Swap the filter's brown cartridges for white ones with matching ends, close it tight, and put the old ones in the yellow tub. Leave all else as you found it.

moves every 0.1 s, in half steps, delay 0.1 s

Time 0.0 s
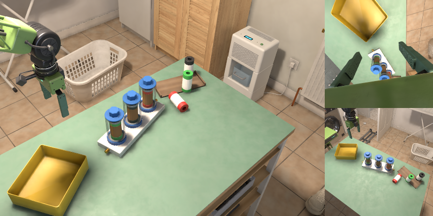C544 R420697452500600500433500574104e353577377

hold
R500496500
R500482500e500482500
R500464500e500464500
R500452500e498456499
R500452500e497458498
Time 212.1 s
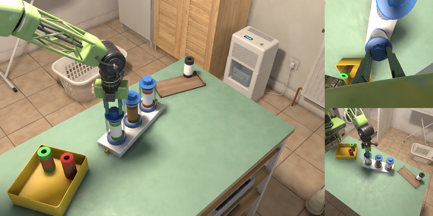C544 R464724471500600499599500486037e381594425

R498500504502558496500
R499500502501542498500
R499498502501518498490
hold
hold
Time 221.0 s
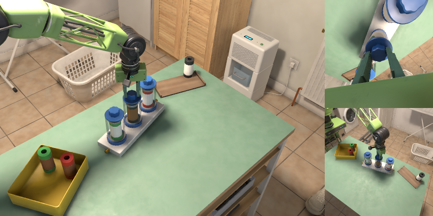C544 R478724494500600500405500470037e391610438

R500498500500422500500
R500498500500422500500
R500498500500422500500
R500498500500422500500
R500498500500422500500
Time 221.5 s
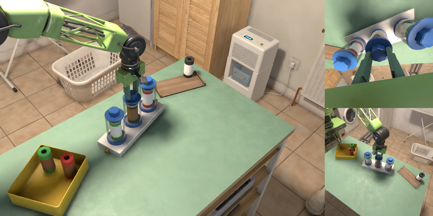C544 R478724494500600500451500413037e391610438

R500498500500422500500
R500498500500422500500
R500498500500422500500
R500498500500426500511
R500498500500454500500
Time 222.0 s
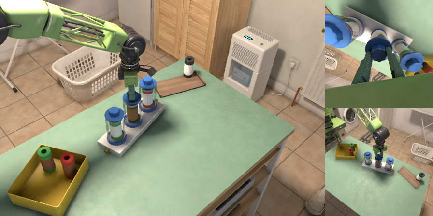C544 R478724494500600500524500403037e391610438

hold
hold
R500502500500506500500
R500500500500534500500
R500500500500564500500
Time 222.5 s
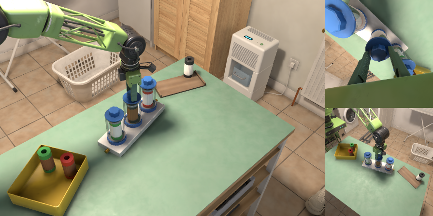C544 R478724494500600500532500405048e391610438

R500500500500578500500
R500500500500580500500
R500500500500578500500
R500500500500578500500
R500500500500578500500
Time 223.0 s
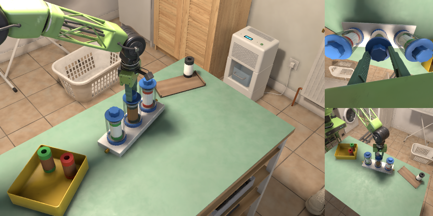C544 R478724494500600500460500408048e391610438

R500500500500578500500
R500500500500580500500
R500500500500580500500
R500500500500578500500
R500500500500578500500
